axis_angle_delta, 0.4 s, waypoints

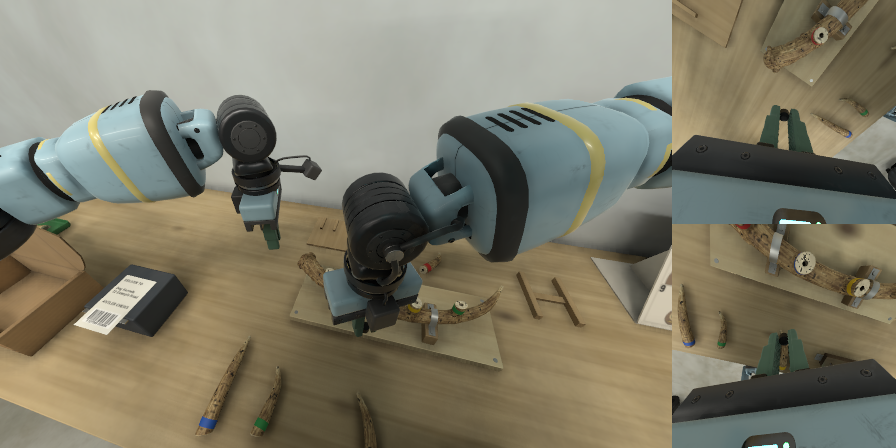R 343 -43 1010, -1 -1 -100, 28 -96 0, 13. L 495 119 1040, 0 -1 -100, -99 -10 0, 13. Base. Head 0 42. Camera 174 1 1368, 74 0 -67, 0 -100 0

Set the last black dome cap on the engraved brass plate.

right position: -0.1 -0.1 0.1; rotation: -0.06 -1.00 0.03 0.3; gripper: 0.0
left position: 0.0 -0.1 0.0; rotation: 0.88 -0.47 0.03 0.1; gripper: 0.0
base: -9.0 -5.9 -1.0
